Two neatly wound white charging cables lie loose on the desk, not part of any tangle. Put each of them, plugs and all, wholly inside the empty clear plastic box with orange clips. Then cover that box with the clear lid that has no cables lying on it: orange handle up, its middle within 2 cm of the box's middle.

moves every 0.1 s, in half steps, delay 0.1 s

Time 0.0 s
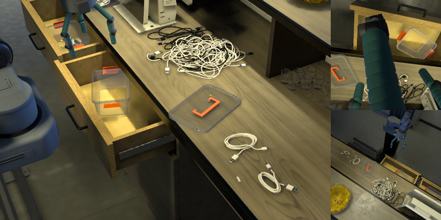C538 R439702588510599508402508516128e391606547

hold
B500495500
B500483500
B500467500
B500454500
B500448500
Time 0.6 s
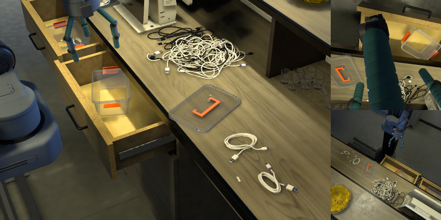C538 R444702580510599507402509516128e394606540

B500449499
B500457499
B500470500
B500486500
hold
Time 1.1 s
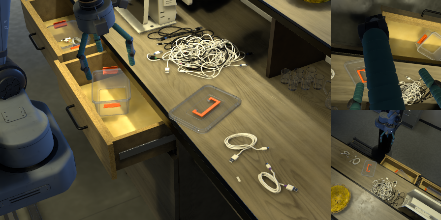C538 R455701558510599508402508517128e405606518

hold
hold
hold
hold
hold
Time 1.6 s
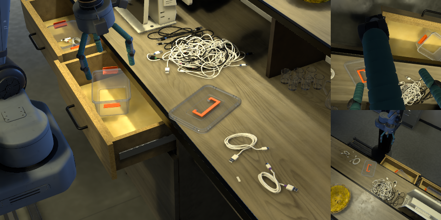C538 R454702559510599508402508517128e406606518

hold
hold
R528510496510500503489
R558520495517498505474
R581528493524498509500
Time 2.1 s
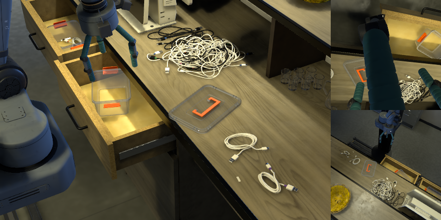C538 R460704558508599514401505516121e410607518

R592530493528498511465
R595532489531498509500
R597532490531500509466
R598532488527500506500
R598534486525500506474
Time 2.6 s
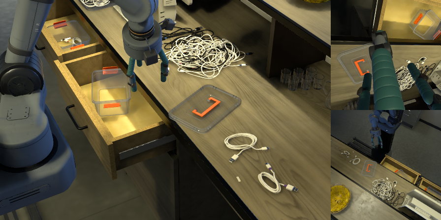C538 R484712557498593537401492514081e434610519

R595536483524500503500
R595536483521500500500
R594538480515500498500e589554475
R593540476512502495500e583558473
R590542473509504492500
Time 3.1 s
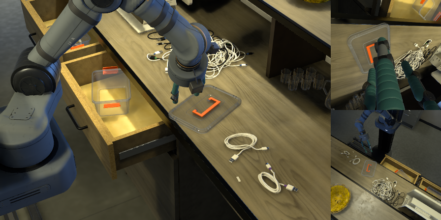C538 R510722552495584553401487511060e464623513

R591544469503504490500
R590546465499504489500
R585548461493502489500
R581552454486502492500
R576554448479502494500
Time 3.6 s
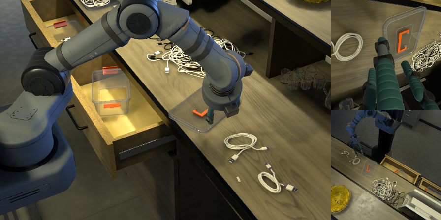C538 R535734542502585553401495513060e484636507

R567552445470502495500
R559548445466502496500
R546540451470502497500
R535532460476502497500
R522518477484502497500
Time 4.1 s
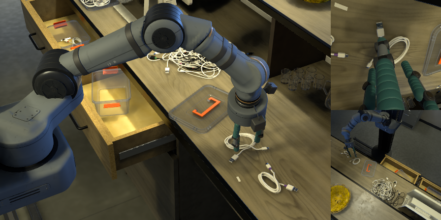C538 R551748528505595530401501515060e497645507

hold
hold
hold
R502510507491500503500
R507518512479500506500
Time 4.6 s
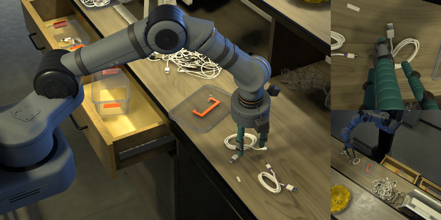C538 R553749526506597524401502516060e498647508

R509522519473498506500
R509524519473498506500
R509528513478500504500
R506530506485500502500
R503530505491500501500
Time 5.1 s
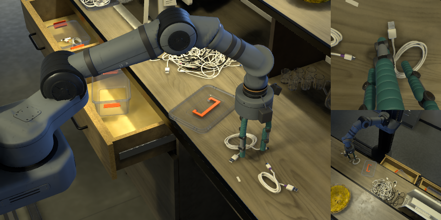C538 R555756530500600502401500515060e503654519

R499526502
R500516500
hold
hold
R500504500500500500460
R500504500500500500490
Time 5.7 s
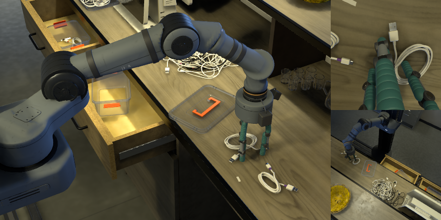C538 R555760531500600500401500515060e504658521

R500504500500500500490
R500504500500500500460
R498504499500500500460
R498504499500500500460
R501504498500500500463
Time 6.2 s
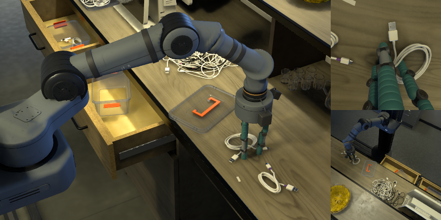C538 R555760531500600500401500515037e504658521

hold
hold
hold
hold
hold
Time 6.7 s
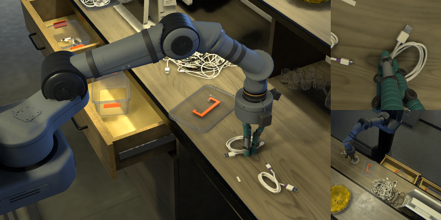C538 R555761531500600500401500515008e504658520

R500490500
R500472500
R498454499504500499500
R497440497511500497500
R495434494520500496500
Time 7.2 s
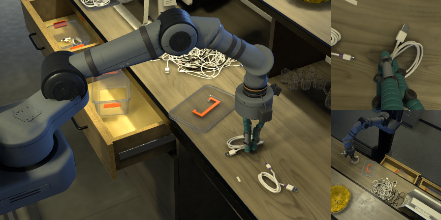C538 R555755531501600502401501515008e503654520

R494432494526500496500
R494438494526500496500
R495446494525500495500e479470464
R496464499518500497500
R500484500
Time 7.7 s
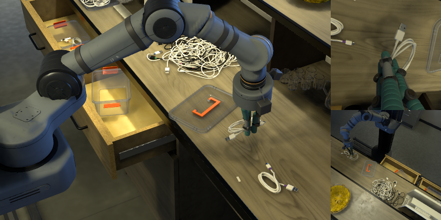C538 R553736529507597525401503515008e495640509

hold
hold
hold
hold
hold
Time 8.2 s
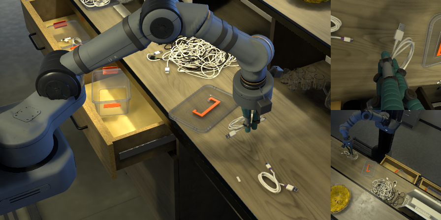C538 R553736529506596527401502515008e495640509

R499500525503496490500
R497498549504492480500
R496494568502490471500
R496494576502490467500
R494494580502488465500
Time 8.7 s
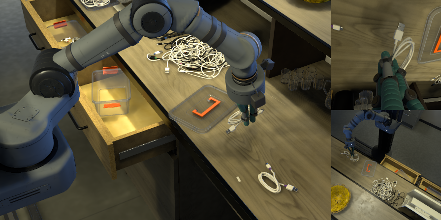C538 R553735539517594530402515510008e488638514

R491494583504486468500
R481494590503484470500
R471496596502482473500
R458498598503478478500
R452496596501478482500
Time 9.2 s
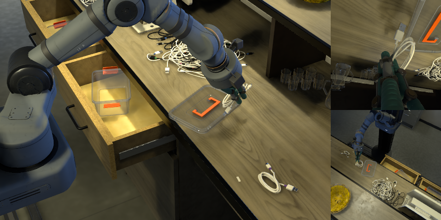C538 R548734563539584537410543497008e472638526

R447496591500478487500
R444498589501476490500
R442500589500476492500
R438500588500478494500e460512534
R434500587499476496500e465512533
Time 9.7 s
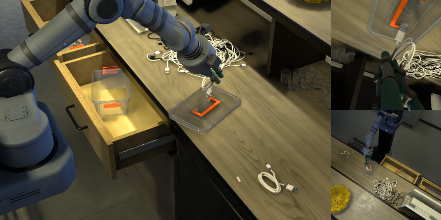C538 R533733588541579546419554479008e459641535

R435500585497476495500e467504534
R435500585497476497500e474504538
R434500587499476498500
R433500582499476498500
R430502579499476498500
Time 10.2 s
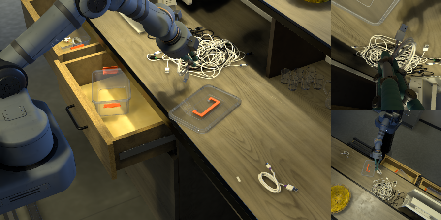C538 R514733612532579553428556460008e450643545

R429502577499478498500
R425504575499478498500
R422506572497476497500
R418510565496476499500
R414514557498478499500
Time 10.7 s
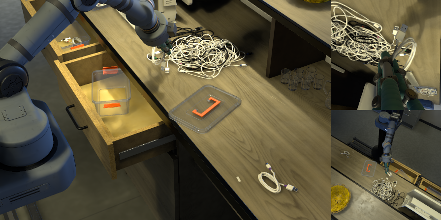C538 R493734633522579556440557444008e442644556

R409516552498480501500
R402518546496482501500
R403522535495482503500
R401524530495482503500
R403522529497482503500
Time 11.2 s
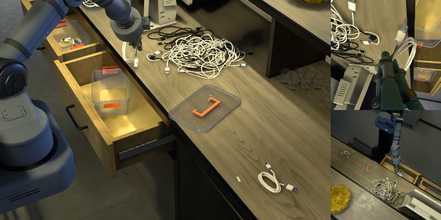C538 R465740646510582556453554430008e430646565

R415520524497486503500e464516516
R434516518497488503500
R464508510
hold
hold
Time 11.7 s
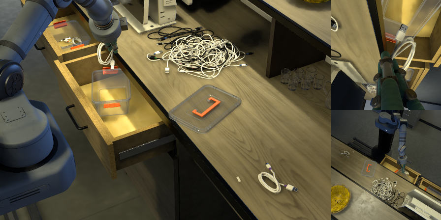C538 R447744651503584555460551424008e424648568

hold
R500500500
hold
R500516500
R499544498
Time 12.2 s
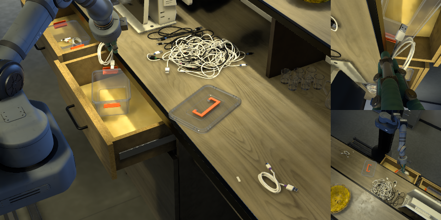C538 R447745651503584555460551424008e424648568

R499568498
R499580498
R499582498
R499582498
R499582498
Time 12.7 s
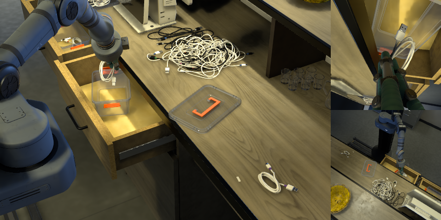C538 R447765651502584555460551424008e425663570

R497582497
R497576497
R497564497
R494554498
R492548498
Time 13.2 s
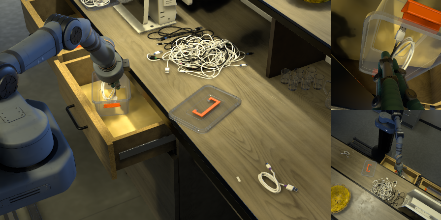C538 R446785650503584555460551424008e424682571

R490544499
R487542500
R490532499
hold
hold
